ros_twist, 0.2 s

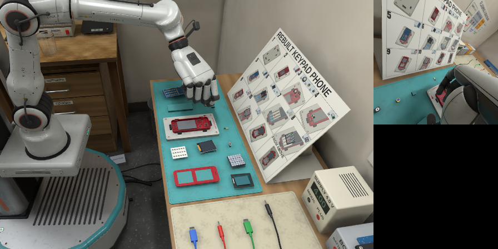R 648 -19 52, 0 -1 -100, 64 -77 1, 32, tips 22 29 161, 23 102 160, 9 62 106, -14 57 94, -31 56 85. Base. Camera 564 -819 704, 4 72 -69, 100 -4 2

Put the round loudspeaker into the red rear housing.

twist: {linear: {x: 0.031, y: 0.076, z: -0.002}, angular: {x: 0.00, y: 0.02, z: 0.57}}
gripper: {position: 0.020}
thumb: {thumb_x: 0.006, thumb_y: 0.048, thumb_z: -0.031}
index: {index_x: 0.004, index_y: -0.038, index_z: -0.004}
middle: {middle_x: 0.000, middle_y: 0.000, middle_z: 0.000}
ring: {ring_x: 0.000, ring_y: 0.000, ring_z: 0.000}
little: {little_x: 0.000, little_y: 0.000, little_z: 0.000}
cmd_vel: {linear: {x: 0.000, y: 0.000}, angular: {z: 0.00}}
